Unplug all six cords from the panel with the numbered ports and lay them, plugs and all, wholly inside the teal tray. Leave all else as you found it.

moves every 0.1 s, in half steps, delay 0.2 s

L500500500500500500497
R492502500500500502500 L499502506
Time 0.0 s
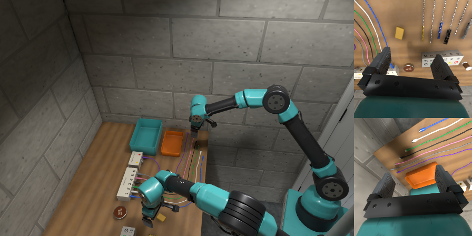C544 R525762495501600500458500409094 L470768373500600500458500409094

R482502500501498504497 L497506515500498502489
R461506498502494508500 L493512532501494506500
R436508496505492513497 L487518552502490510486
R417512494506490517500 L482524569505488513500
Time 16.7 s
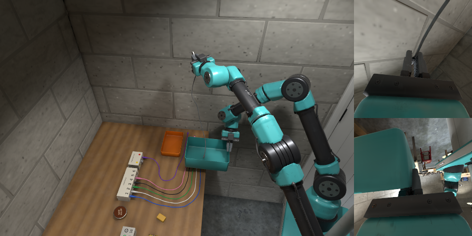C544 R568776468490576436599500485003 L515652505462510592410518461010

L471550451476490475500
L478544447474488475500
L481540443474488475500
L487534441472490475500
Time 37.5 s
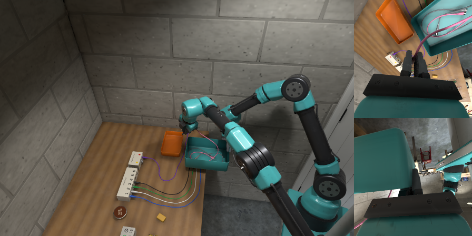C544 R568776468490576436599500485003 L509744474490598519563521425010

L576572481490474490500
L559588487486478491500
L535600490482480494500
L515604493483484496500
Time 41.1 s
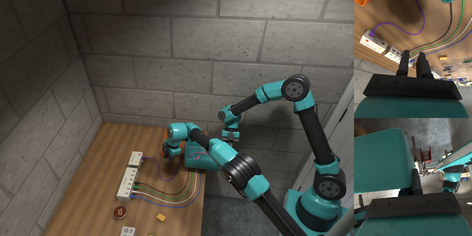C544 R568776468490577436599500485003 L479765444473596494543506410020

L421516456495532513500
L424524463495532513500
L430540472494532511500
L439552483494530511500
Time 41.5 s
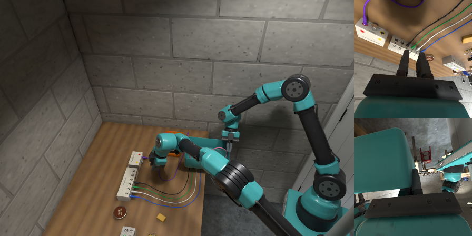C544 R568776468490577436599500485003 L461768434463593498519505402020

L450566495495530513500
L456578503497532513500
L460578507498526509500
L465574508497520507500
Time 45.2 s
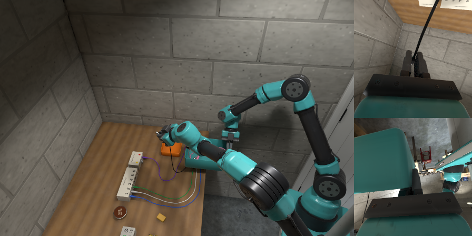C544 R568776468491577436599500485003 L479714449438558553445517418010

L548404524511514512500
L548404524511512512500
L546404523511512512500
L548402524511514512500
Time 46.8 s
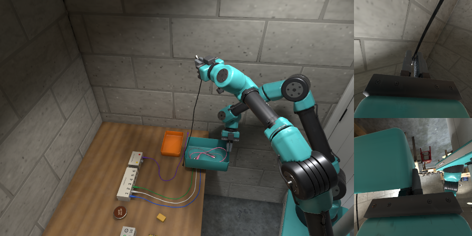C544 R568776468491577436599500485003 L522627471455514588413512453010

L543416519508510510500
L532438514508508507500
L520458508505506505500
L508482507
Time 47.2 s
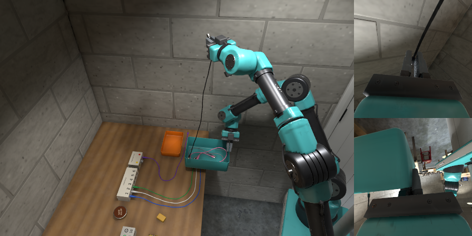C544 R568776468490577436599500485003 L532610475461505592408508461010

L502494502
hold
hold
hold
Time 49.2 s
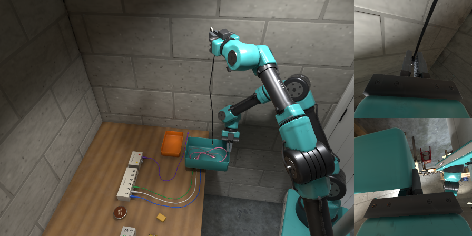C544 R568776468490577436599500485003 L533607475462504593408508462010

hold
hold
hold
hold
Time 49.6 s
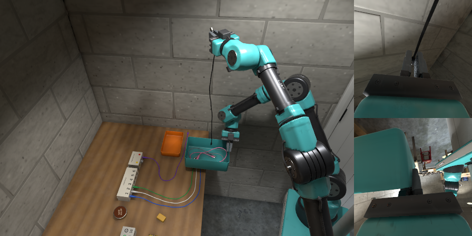C544 R568776468490577436599500485003 L533607475462504593408508462010

hold
hold
hold
hold
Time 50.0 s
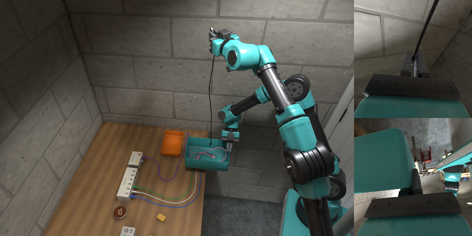C544 R568776468490577436599500485003 L533607475462504593408508462010

L500516502493500497500
L499536504487500495500
L497558507477500491500
L494576511471500488500
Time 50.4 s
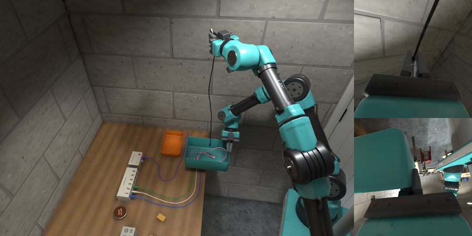C544 R568776468490577436599500485003 L533611476462509592408508462010

L490586529475502489500
L484586547486502493500
L476576567500502498500
L470560580515502503500
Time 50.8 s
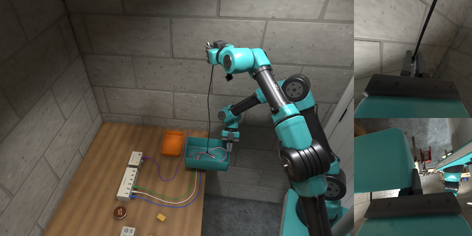C544 R568776468490577436599500485003 L530629482465527590408508461010

L466554587526500507500
L459550585530498506500
L453558566522496499500
L447568538512494489500
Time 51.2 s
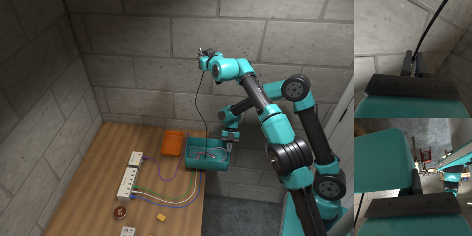C544 R568776468490577436599500485003 L523642500464512593408511463010

L447568503498492480500
L456564479485490477500
L462554459478490474500
L471552453476490473500
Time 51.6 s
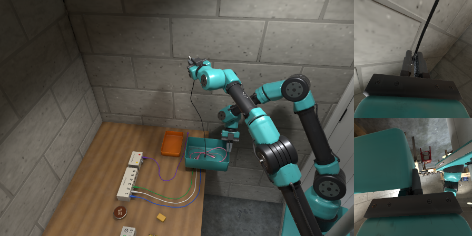C544 R568776468490576436599500485003 L512656503460517590412522457010

L478544447474490475500
L479540443472490475500
L483536442472490475500
L489532439473488477500
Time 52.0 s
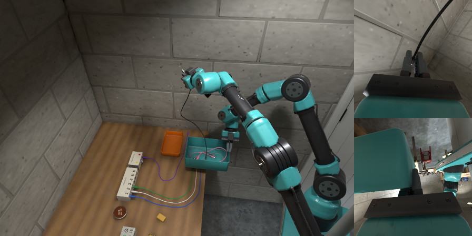C544 R568776468490576436599500485003 L506667491459541582421529446010

L493528438473488477500
L494530436473488477500
L500532434475488477500
L506534435476486475500
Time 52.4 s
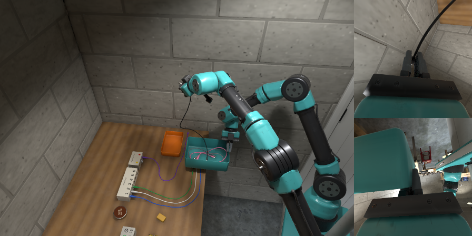C544 R568776468490576436599500485003 L504674478462563568432530433010

L514538440478484474500
L520542440480482476500
L529546445484480475500
L540552446488476474500
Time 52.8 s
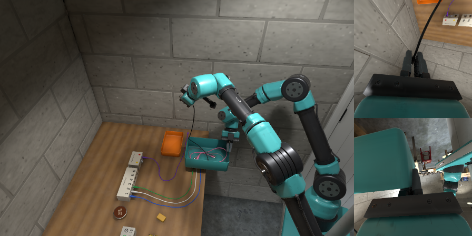C544 R568776468490576436599500485003 L507682464468579552446530421010

L549554452493474477500
L555556459495474479500
L565560469497472476500
L574558484499472476500
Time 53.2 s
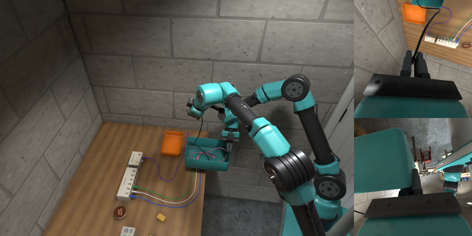C544 R568776468491576436599500485003 L517694453474587541469533411010

L584556500499474478500
L592550517500476480500
L594542535500480480500
L589536550500484482500
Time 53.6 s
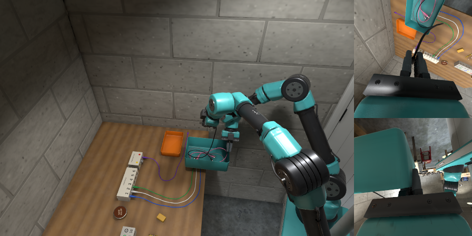C544 R568776468491577436599500485003 L536706453482591536493536407010

L577538563499482484500
L558542569499480484500
L508548566499476486500
L459552558497472488500
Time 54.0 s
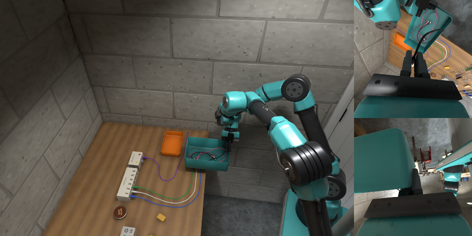C544 R568776468491577436599500485003 L552715466489594533512535407010

L426552547495472489500
L412546536494476493500
L404542527495478495500
L402542521495476495500
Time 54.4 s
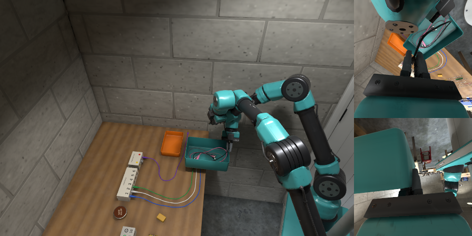C544 R568776468490577436599500485003 L539726477490596528533529410010

L400542511495476495500
L402540499497478497500
L410544481497476497500
L434544467495476497500
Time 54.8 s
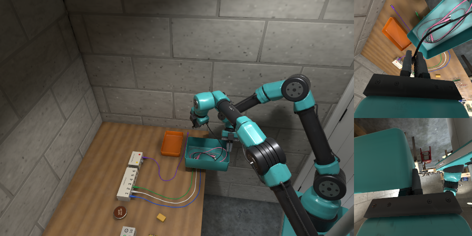C544 R568776468490577436599500485003 L516736479490597522550524417010

L482550465494472493500
L534558470494470491500
L569562479492470492500
L578570483490472490500
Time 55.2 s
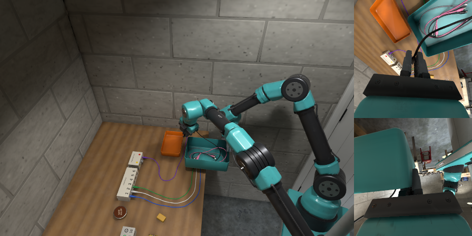C544 R568776468490576436599500485003 L512747472491598517567518428010

L559582487486476491500
L537596490484480493500
L517602494483486496500
L503596495483490498500
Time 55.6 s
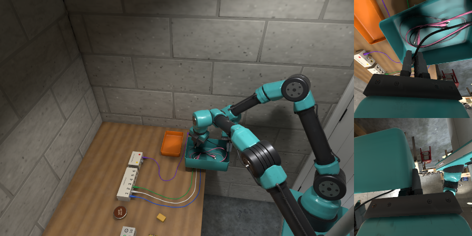C544 R568776468491577436599500485003 L525765469495600505581507441010

L497572497485492499500
L498542498492496500500
L500520500496498499500
hold
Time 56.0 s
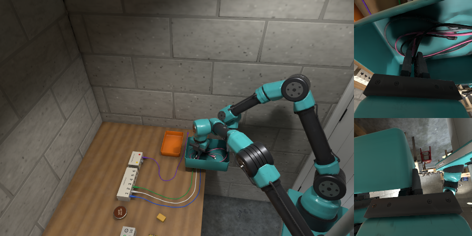C544 R568776468491577436599500485003 L525781469496600495584500446010

hold
hold
hold
hold
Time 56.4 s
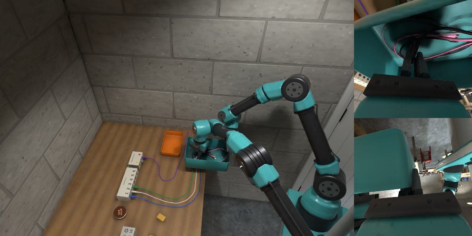C544 R568776468491577436599500485003 L525782469496600494584500446010

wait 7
L500500500500500500510
hold
hold
hold
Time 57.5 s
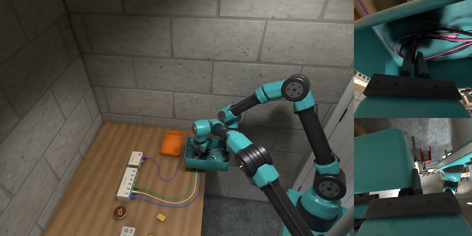C544 R568776468491577436599500485003 L525782469496600494584500446020

L498494500
L496480501
L490458502
L486432503
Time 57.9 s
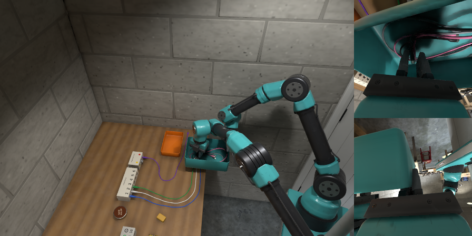C544 R568776468491577436599500485003 L525781469497600494584500446020

L474420495500504502500
L455426483499510504500
L435446465497518505500
L424480451495526507500
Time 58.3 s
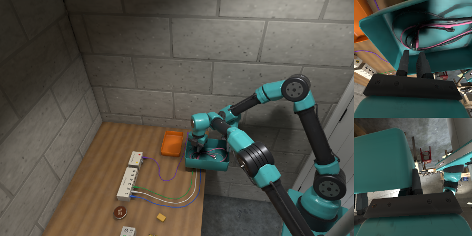C544 R568776468491577436599500485003 L520766468495600494583501444020

L418504444496532509500
L413510439496534509500
L413508439496532509500
L415510441496532511500
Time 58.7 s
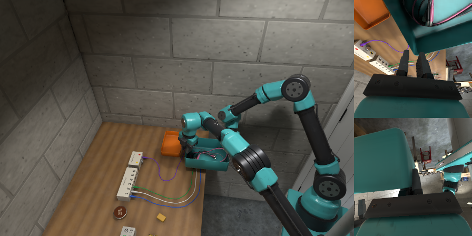C544 R568776468491577436599500485003 L503762457488599493570503428020

L415508439496532511500
L415508441496532509500
L415510441496532509500
L413508441496532511500
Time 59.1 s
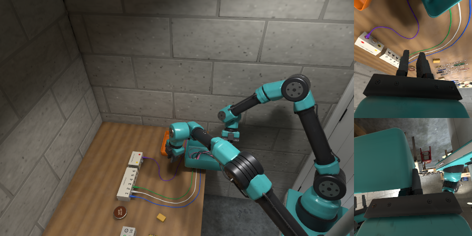C544 R568776468491577436599500485003 L484764444479598494550505413020

L416510445496532511500
L419518448494532511500
L425530457494532511500
L432544472496532509500
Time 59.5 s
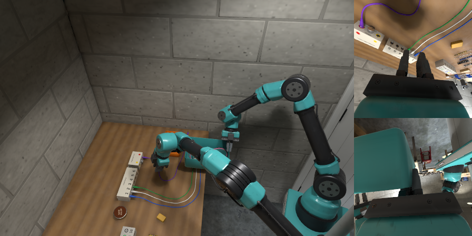C544 R568776468491577436599500485003 L465767431471596497526505404020

L439560485496534509500
L450576497496532511500
L456582503498528511500
L460580507497522507500
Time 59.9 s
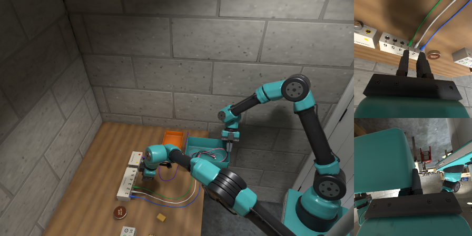C544 R568776468491577436599500485003 L451778425464593502501502400020

L467568509499516504500
L475552507
L479538505500502502500
L482530502
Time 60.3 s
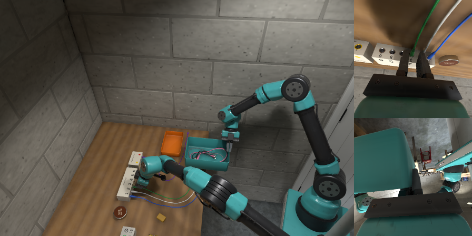C544 R568776468491577436599500485003 L443794427460592506485500401020

L488522501
hold
hold
hold
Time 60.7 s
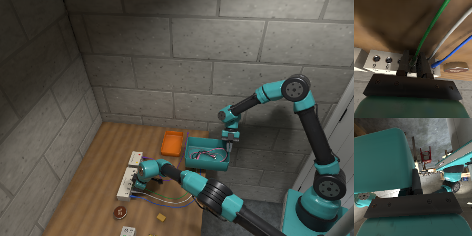C544 R568776468491577436599500485003 L439800427460591506485500401020

L500500502
L500500502500500500479
L500500500
hold
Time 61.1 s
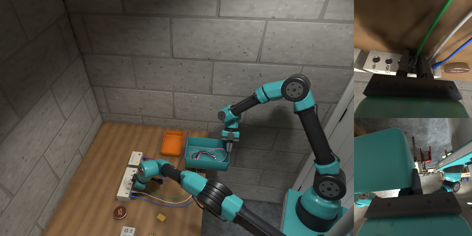C544 R568776468491577436599500485003 L439800427460591506485500401020

hold
hold
hold
L507500503
L516500501
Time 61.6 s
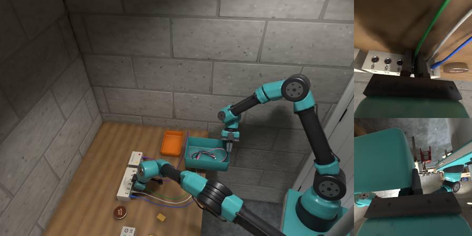C544 R568776468491577436599500485003 L439800427460591506485500401011

L528490498
L532472497502504502500
L526444496506508507500
L518418496508510508500
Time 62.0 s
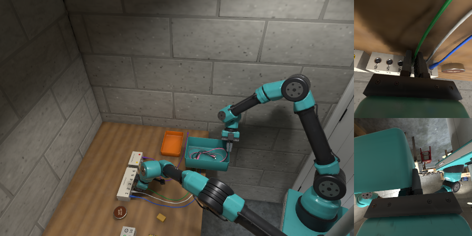C544 R568776468490576436599500485003 L444797427459591507484501401011

L519398502511512512500
L527396511511512512500
L535396519513514512500
L540402524513514512500
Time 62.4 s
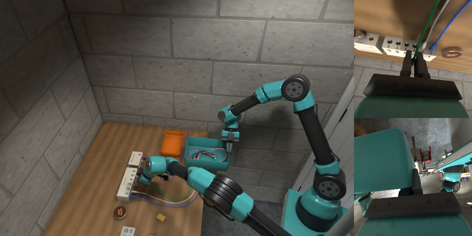C544 R568776468491577436599500485003 L449776427452586518475506403011

L544402525511512512500
L549402528511512512500
L547404529511514512500
L547404529511514512500
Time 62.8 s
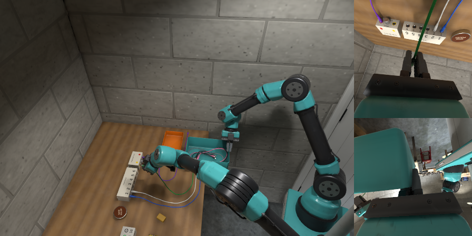C544 R568776468491577436599500485003 L459755433447579530465512407011

L549404528513514512500
L549404526513514512500
L549402528511514514500
L547404529511512514500
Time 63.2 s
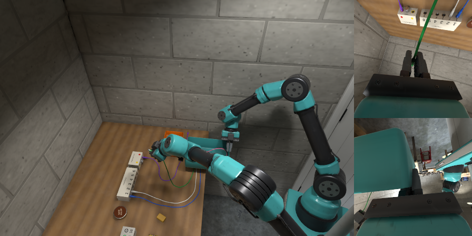C544 R568776468491577436599500485003 L469733439444571542454516412011

L547404529511512512500
L549404528513514512500
L549404528513514512500
L547404529511514512500
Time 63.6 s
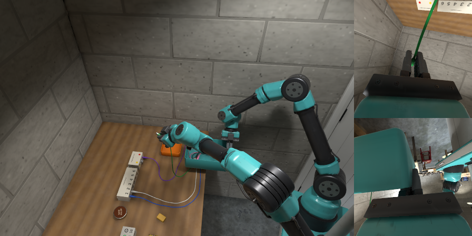C544 R568776468491577436599500485003 L480712445442561554444518419011

L547404527511512512500
L549402526511512512500
L549404528511514512500
L549406528511514514500
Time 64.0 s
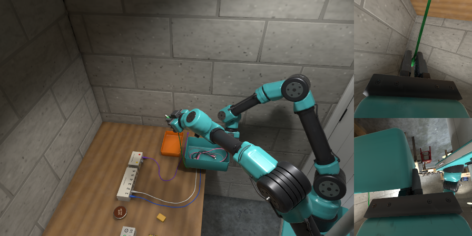C544 R568776468491577436599500485003 L491690451442551564435519426011

L549404526513512514500
L549404528513512512500
L549404528511514512500
L551400528511514514500
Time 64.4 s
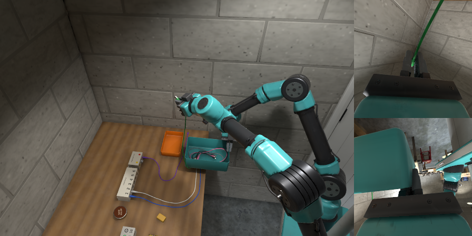C544 R568776468491577436599500485003 L502669458445539574426519435011

L551400528511514514500
L549402528511512512500
L549402526513512512500
L551404526513514512500
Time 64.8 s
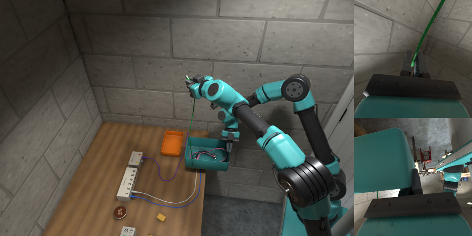C544 R568776468491577436599500485003 L513647464450527582418516444011

L551402528511514514500
L549404528511512512500
L549406526511512512500
L548408522511512512500
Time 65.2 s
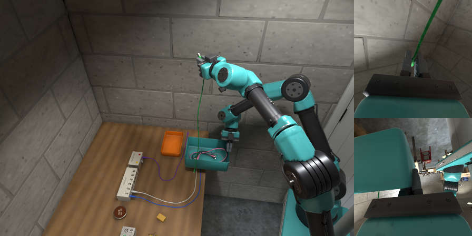C544 R568776468491577436599500485003 L524625470456515589412513454011

L539424520510510510500
L528448514508508507500
L516470509503504503500
hold
